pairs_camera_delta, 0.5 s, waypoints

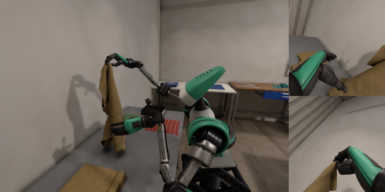R -223 -191 878, -71 59 -39, -37 -78 -50, 0, tips 15 50 120, 23 60 126, 5 53 123, -12 52 122, -28 54 109. L -129 150 793, -64 14 76, 73 -20 65, 96, tips 15 12 123, 21 -106 124, 4 -106 125, -12 -107 122, -28 -104 102. Base. Camera 681, -1 -96 -29

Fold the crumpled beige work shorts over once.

R: position x=+7 y=+10 z=-21 rotation rx=+0.2 ry=-10.9 rz=-3.9 grip=+1 thumb thumb_x=+4 thumb_y=+20 thumb_z=-12 index index_x=-3 index_y=-20 index_z=-8 middle middle_x=+0 middle_y=-4 middle_z=-2 ring ring_x=+0 ring_y=+0 ring_z=+0 little little_x=+0 little_y=+1 little_z=+0 | L: position x=+0 y=+0 z=+0 | base forward=+0 left=+0 turn_left=+0.0
